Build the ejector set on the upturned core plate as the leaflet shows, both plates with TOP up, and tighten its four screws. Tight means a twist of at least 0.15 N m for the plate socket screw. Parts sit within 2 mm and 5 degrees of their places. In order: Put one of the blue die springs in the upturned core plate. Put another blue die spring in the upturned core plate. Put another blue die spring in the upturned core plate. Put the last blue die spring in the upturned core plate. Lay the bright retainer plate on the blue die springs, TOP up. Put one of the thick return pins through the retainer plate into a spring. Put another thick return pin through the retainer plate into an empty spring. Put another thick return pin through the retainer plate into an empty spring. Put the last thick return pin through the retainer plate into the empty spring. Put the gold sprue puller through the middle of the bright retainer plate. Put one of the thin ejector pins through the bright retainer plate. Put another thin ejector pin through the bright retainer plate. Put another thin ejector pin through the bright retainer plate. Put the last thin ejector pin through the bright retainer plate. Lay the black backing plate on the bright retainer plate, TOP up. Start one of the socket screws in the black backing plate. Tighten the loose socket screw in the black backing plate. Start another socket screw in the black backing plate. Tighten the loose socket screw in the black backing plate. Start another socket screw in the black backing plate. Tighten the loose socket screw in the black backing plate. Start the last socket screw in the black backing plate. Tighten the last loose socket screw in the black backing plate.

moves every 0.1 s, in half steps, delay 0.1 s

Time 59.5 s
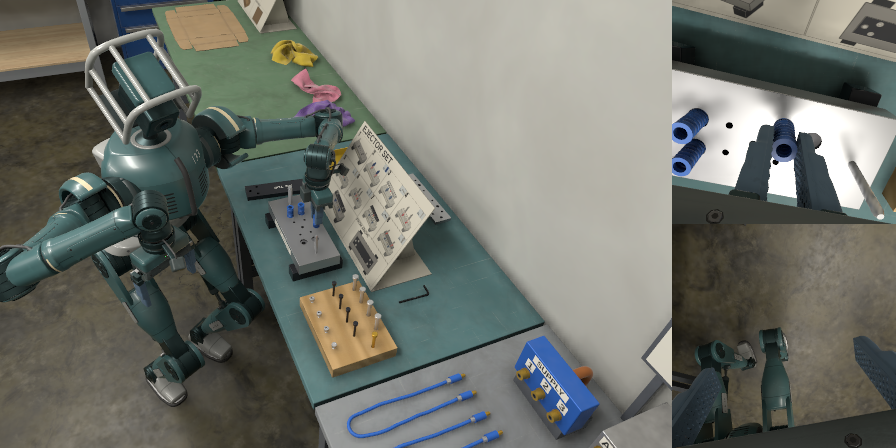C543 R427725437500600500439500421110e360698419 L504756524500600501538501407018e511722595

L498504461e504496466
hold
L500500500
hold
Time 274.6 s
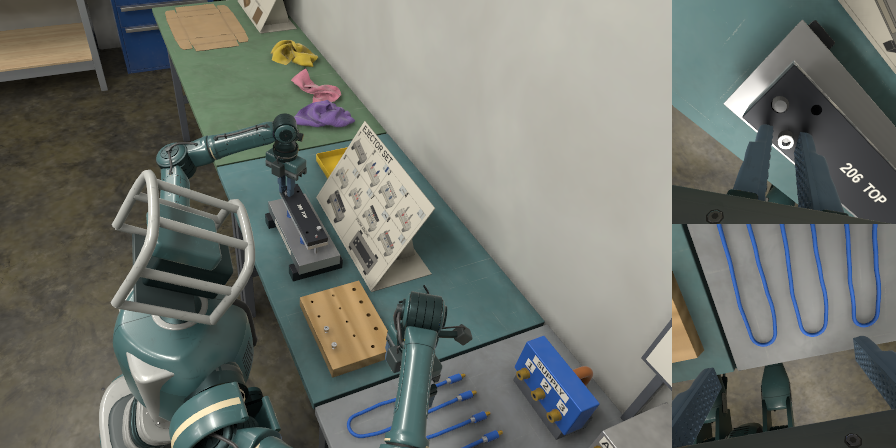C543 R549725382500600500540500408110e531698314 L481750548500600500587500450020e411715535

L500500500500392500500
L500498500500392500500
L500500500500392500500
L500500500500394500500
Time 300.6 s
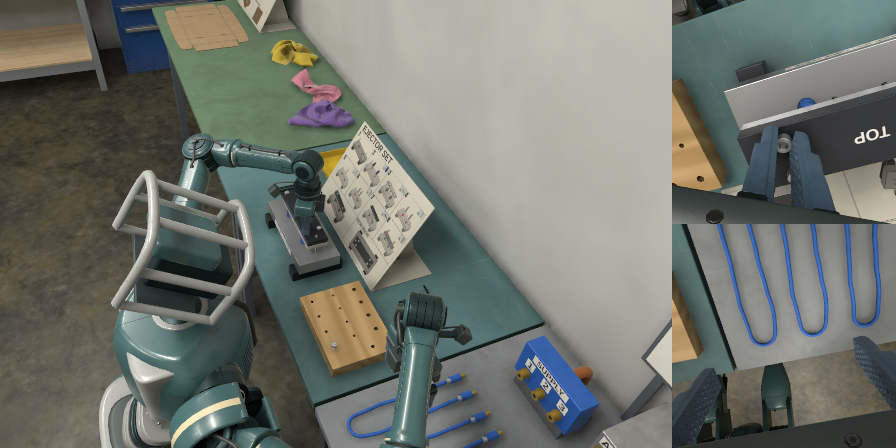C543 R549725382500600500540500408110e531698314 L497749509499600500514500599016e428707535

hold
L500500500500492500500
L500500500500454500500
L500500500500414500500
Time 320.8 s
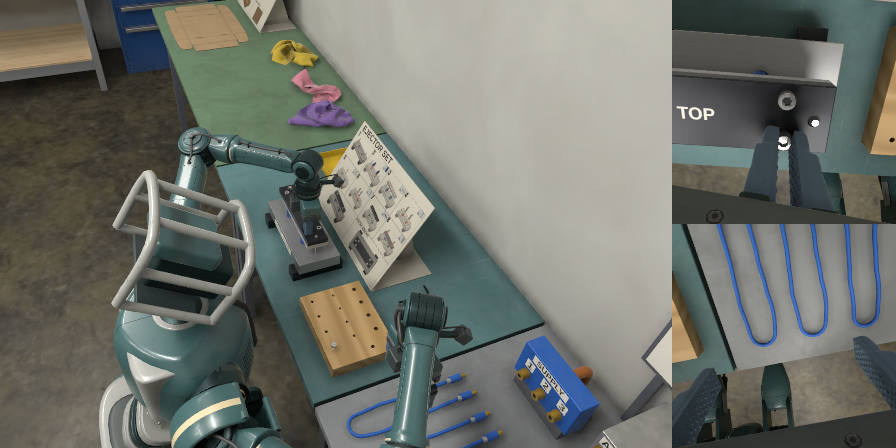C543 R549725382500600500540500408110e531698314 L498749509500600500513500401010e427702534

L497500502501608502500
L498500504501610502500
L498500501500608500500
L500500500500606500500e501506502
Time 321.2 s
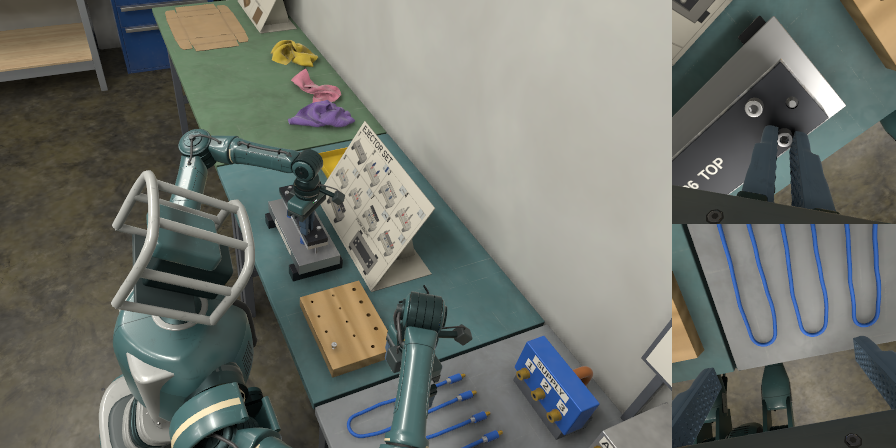C543 R549725382500600500540500408110e531698314 L497749509499600500438499422012e427704534

L500500500500606500500
L501500497500608500500
L499500498500610500500e504502500
L499500498500602500500
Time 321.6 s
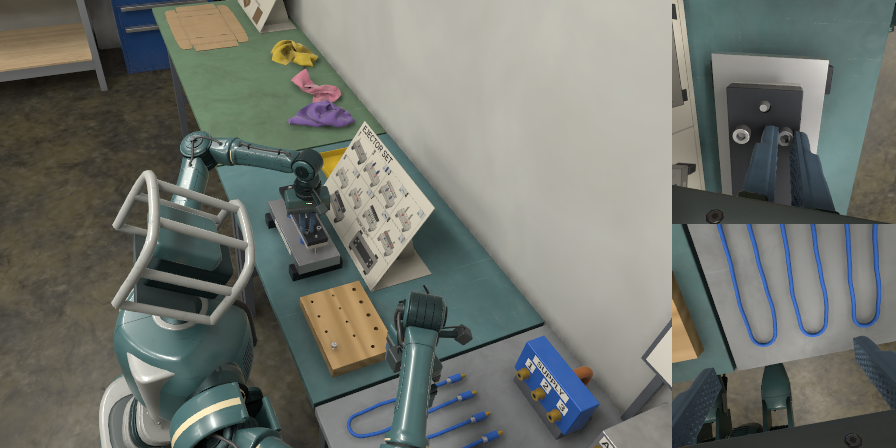C543 R549725382500600500540500408110e531698314 L498749509500600500401500489012e428705534

L497500499500564500500
L497500499
hold
hold
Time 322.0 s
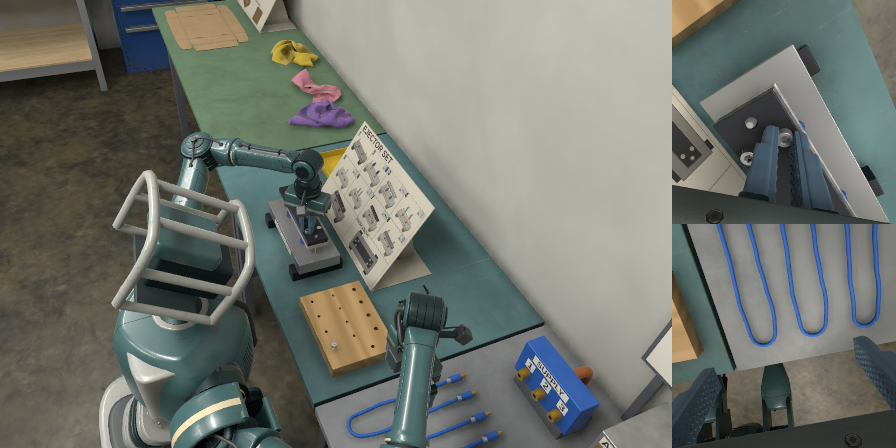C543 R549725382500600500540500408110e531698314 L498749509500600500407500537011e428706535

L497500499501500502510
L497500499501500502509
hold
hold
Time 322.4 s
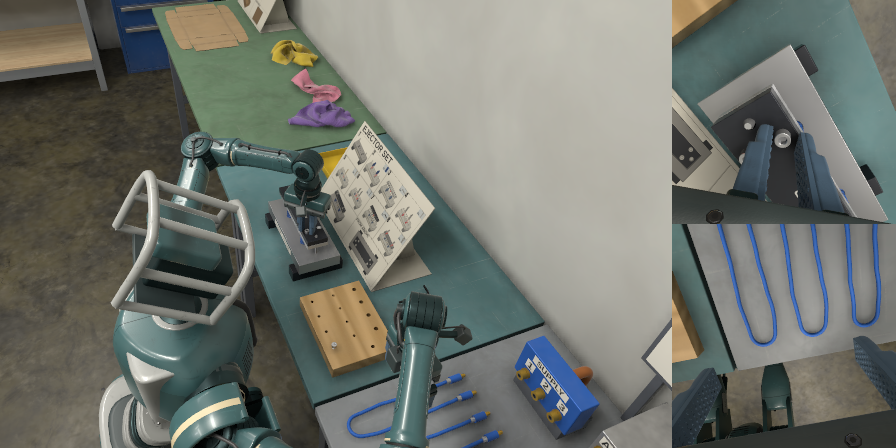C543 R549725382500600500540500408110e531698314 L497749509499600500407499538020e428706535

L500492500
L500480500
L500478500499480498500
L500488500499448498500
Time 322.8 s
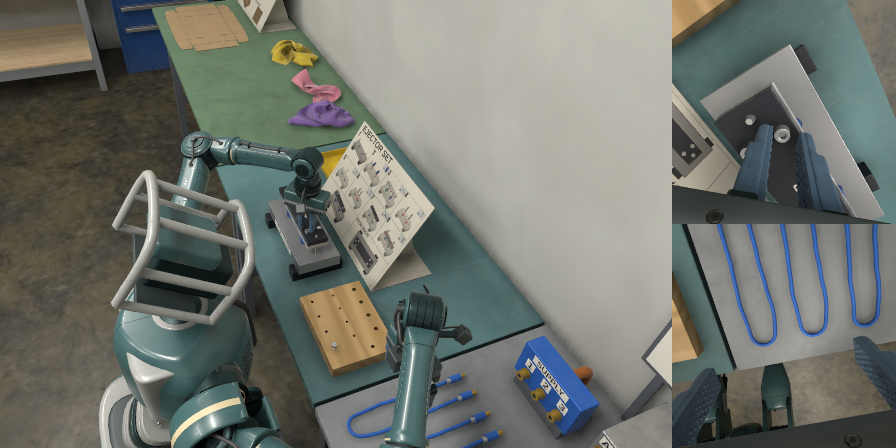C543 R549725382500600500540500408110e531698314 L497747509499600500406499535020e429705534

L500498500500426500500e498490497
L500500500498418501500
L500498500500418500500
L500500500500418500500
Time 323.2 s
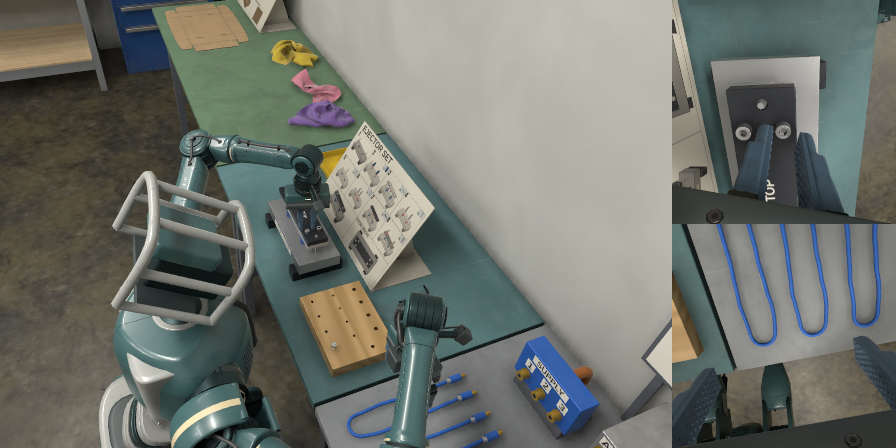C543 R549725382500600500540500408110e531698314 L497746509499600499402499481020e428704534

L501496494500434500500e502488496
L504486483500460500500
L509488466500474500506
L515506445500472500500
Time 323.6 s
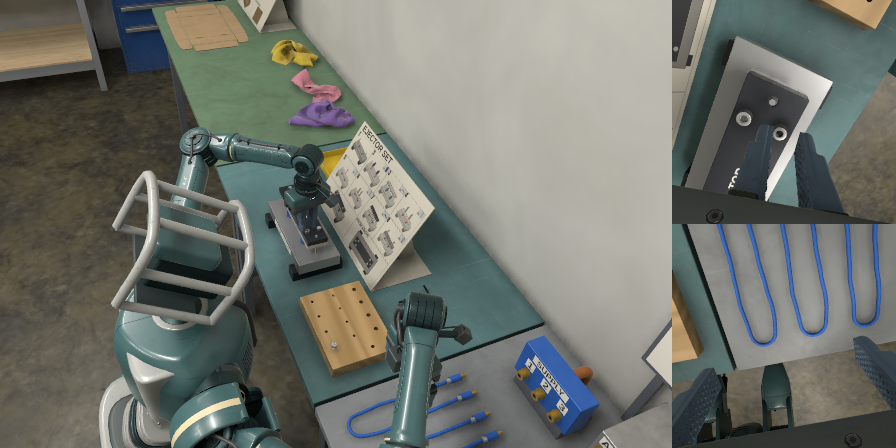C543 R549725382500600500540500408110e531698314 L498744507500600500418500443020e429702533

L517520434500466500500
L517522434500464500500
L518522431498464501500e542476484
L518522431498464501500
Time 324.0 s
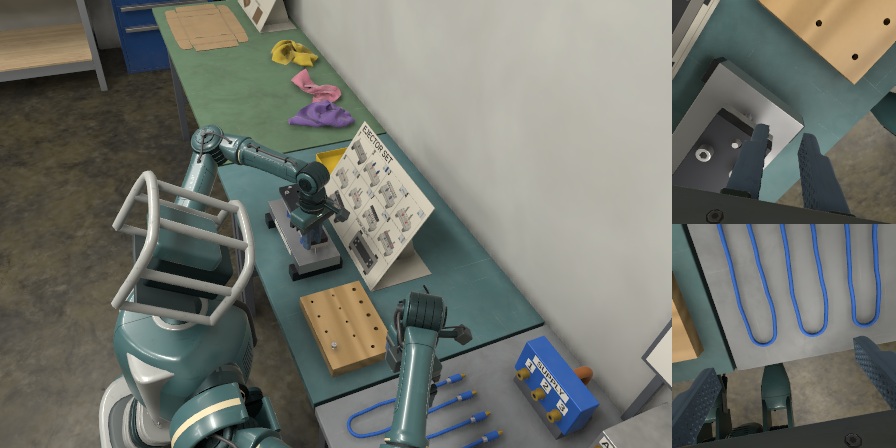C543 R549725382500600500540500408110e531698314 L502748493499600500435500424026e436698531

L518520431500464500500
L518522431499462498500
L519522433499462498500
L517522434500464500500e551478469
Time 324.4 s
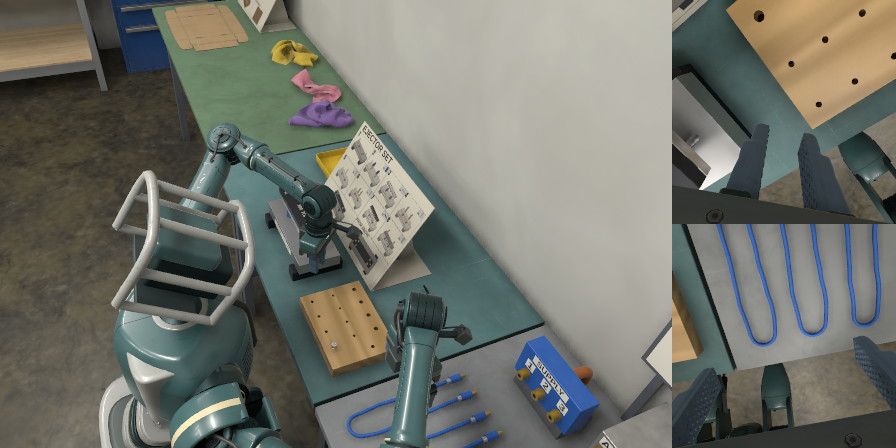C543 R549725382500600500540500408110e531698314 L506753478499600500459500409026e447693527

L518522431500464500500e552478466
L518522431499464498500e554484462
L518522431499464498500e552484459
L517522434500464500500e552484455
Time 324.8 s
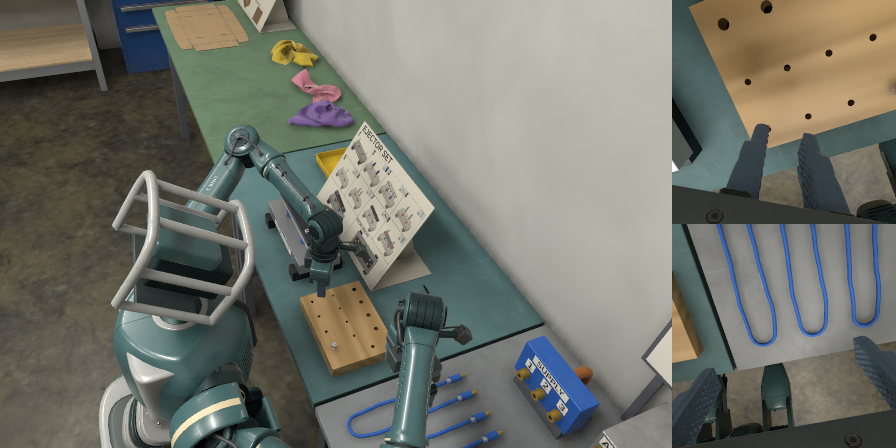C543 R549725382500600500540500408110e531698314 L510758463499600500485500401026e460689519

L518522431498462501500e552488452
L518522431497462499500e551492450
L517520434499464498500e547490448
L519522433500464500500e547492443
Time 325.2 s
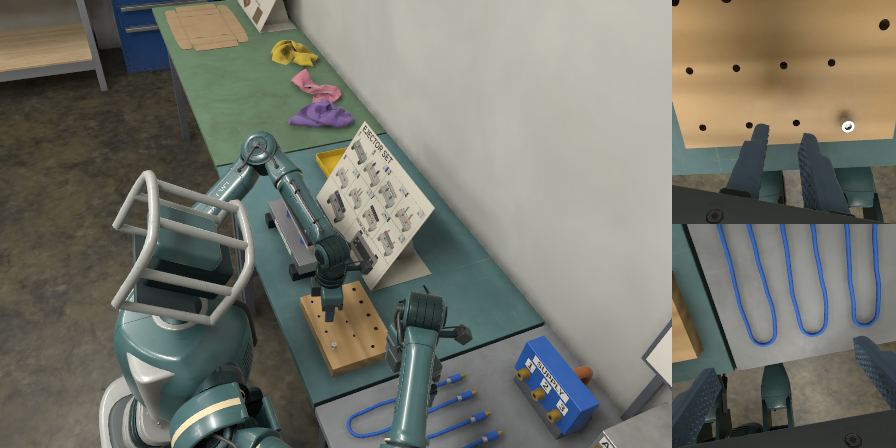C543 R549725382500600500540500408110e531698314 L513762448499600500514500401026e471686508

L516520437500466500500
L514516448499472498500
L509510466499482498500
L502506484
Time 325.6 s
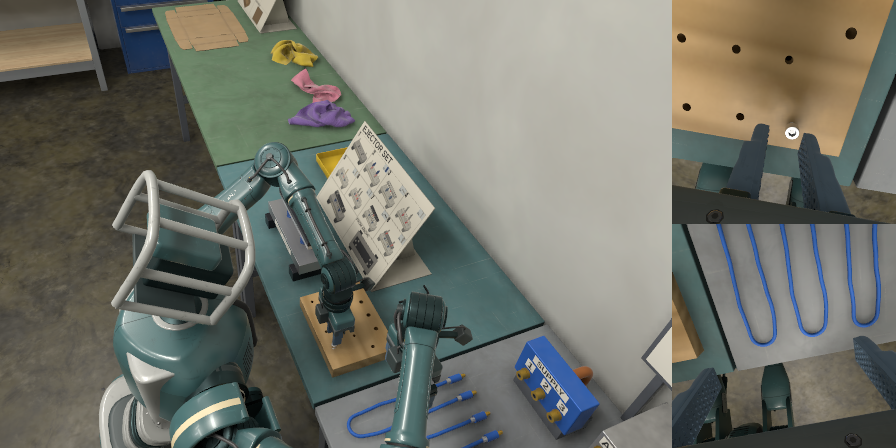C543 R549725382500600500540500408110e531698314 L517766436499600500536500407026e480685497

L501502497500498500500
hold
hold
L500510500
L500522500
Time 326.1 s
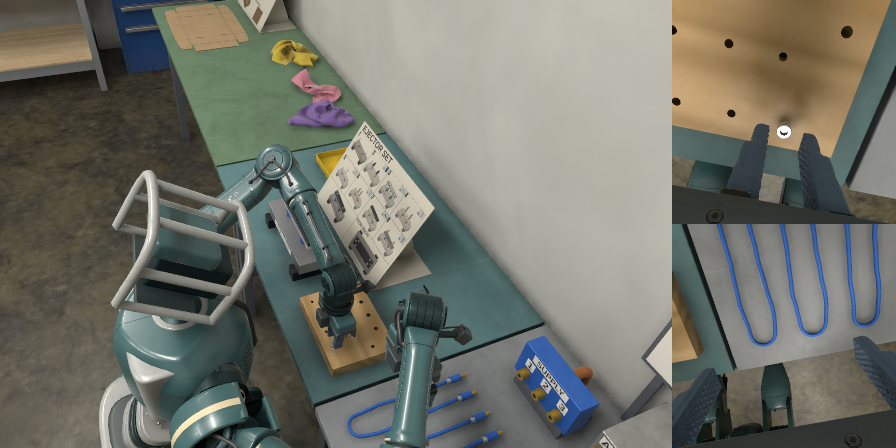C543 R549725382500600500540500408110e531698314 L517767435499600500538500407026e482685495

L501526502
L503522501
L500512500
hold
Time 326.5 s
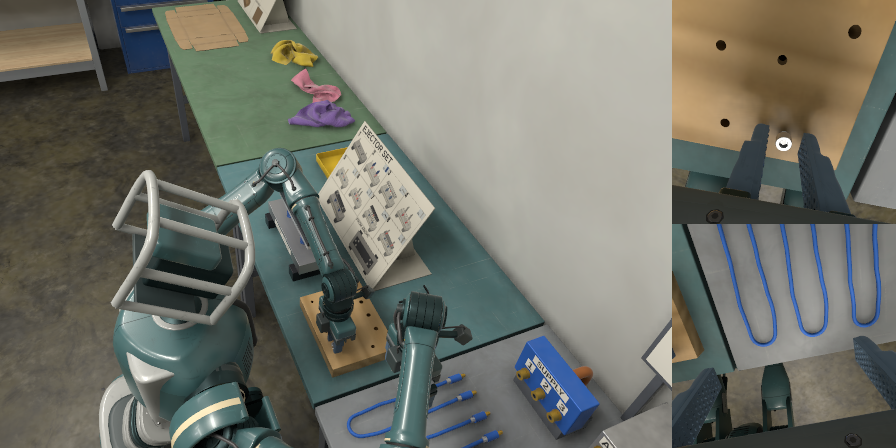C543 R549725382500600500540500408110e531698314 L517772435499600500538500407026e483687495

hold
L500500500500500500474
hold
hold
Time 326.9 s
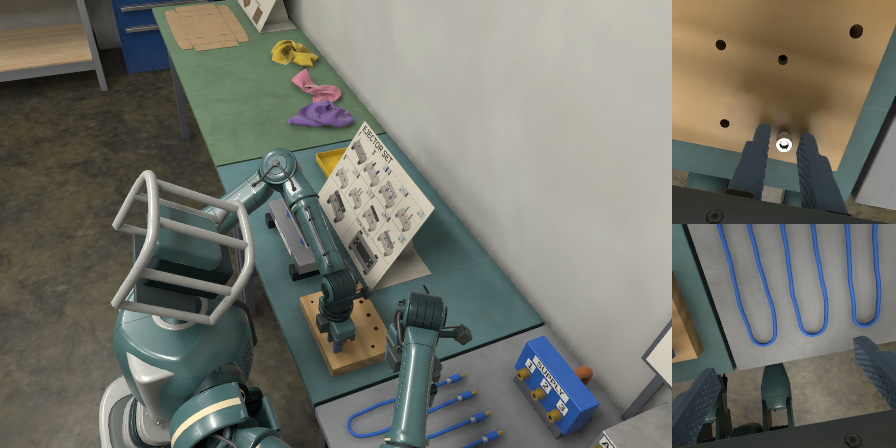C543 R549725382500600500540500408110e531698314 L517772435499600500538500407019e483687495

hold
hold
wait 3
L500472500
L499446506500496500500e477474508
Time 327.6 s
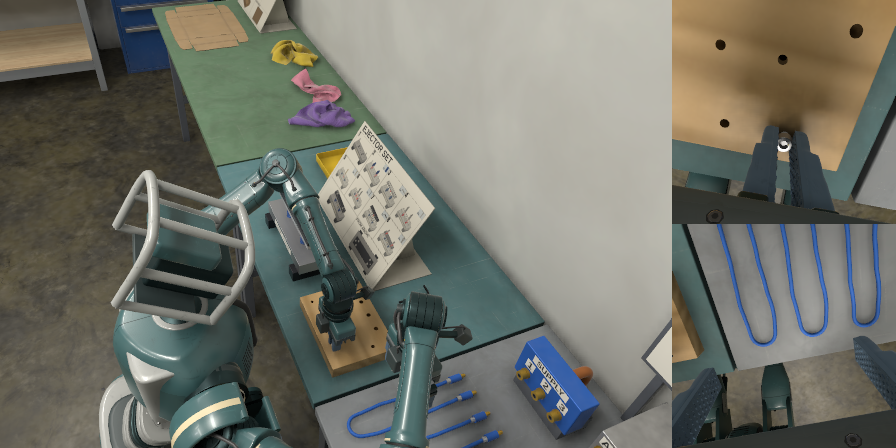C543 R549725382500600500540500408110e531698314 L517772435499600500538500407011e483687495

L487440535500486500500e457468530
L474448567500474500500e438472555
L467456586498466501500e424478566
L464460592500464500500e418486565
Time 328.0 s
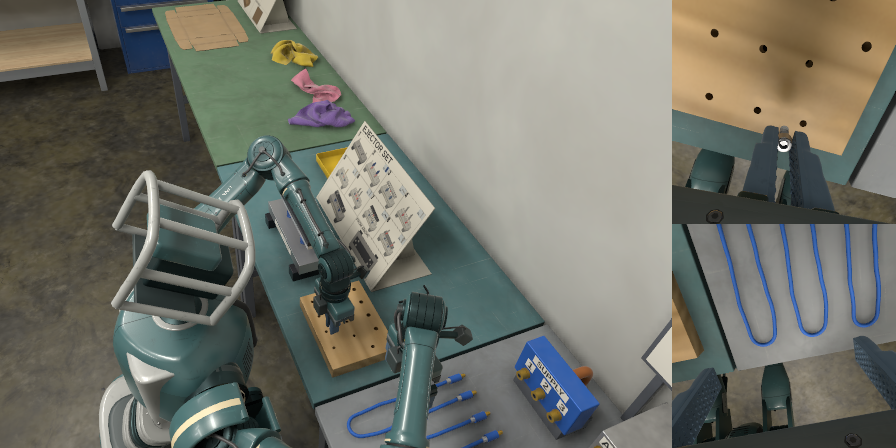C543 R549725382500600500540500408110e531698314 L513759445500600500550500414011e470681505

L464460595501464502500e414490563
L464460595501462502500
L464460595501462502500
L465462597501462502500
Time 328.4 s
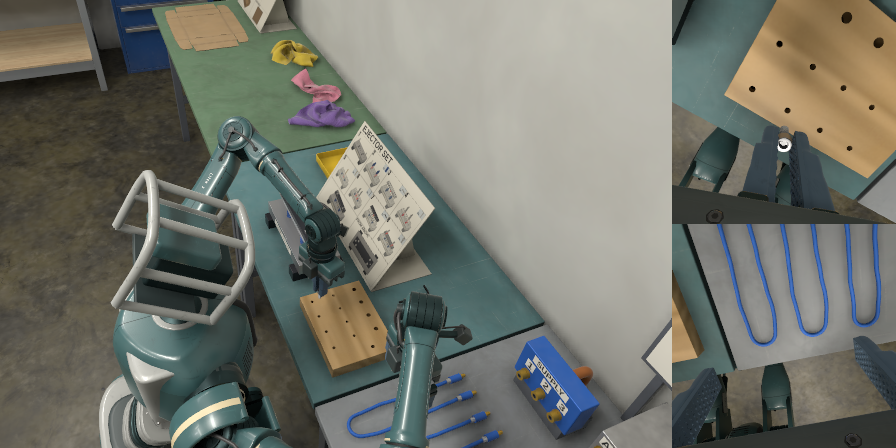C543 R549725382500600500540500408110e531698314 L506750465500600499572500431011e450680518

L468466597501464502500e414516539
L470470601503462501500e419520533
L473476601503462501500e427528531
L477480603501464502500e438544533
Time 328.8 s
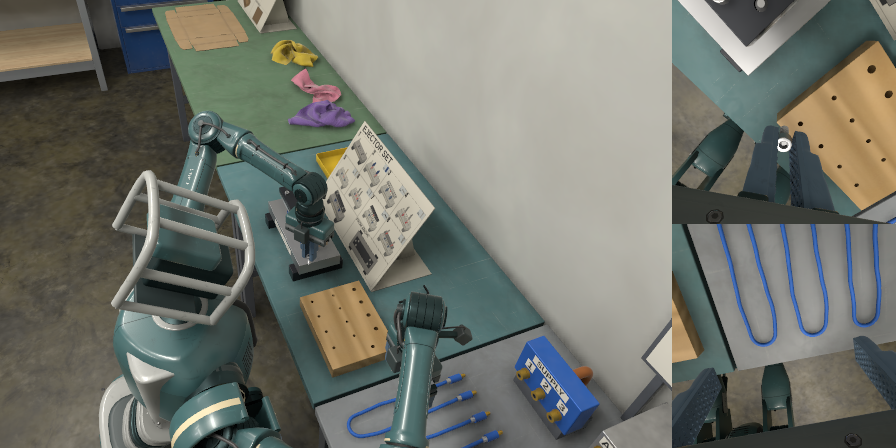C543 R549725382500600500540500408110e531698314 L499744483500600499587500451011e436684524

L480484608501464502500e446550530
L481490610501462502500e452542522
L484496611503462501500
L489498612503464501500
